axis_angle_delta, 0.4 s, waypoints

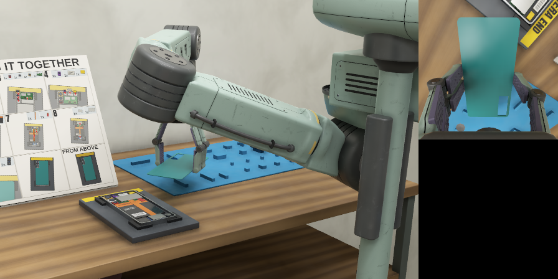R 632 19 73, 0 0 -100, 91 42 0, 75. Base. Camera -332 943 477, 67 -70 -26, -72 -70 3

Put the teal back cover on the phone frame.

position: -2.1 7.4 0.0; rotation: 0.01 0.01 1.00 25.8; gripper: 7.3
base: 0.0 0.0 0.0
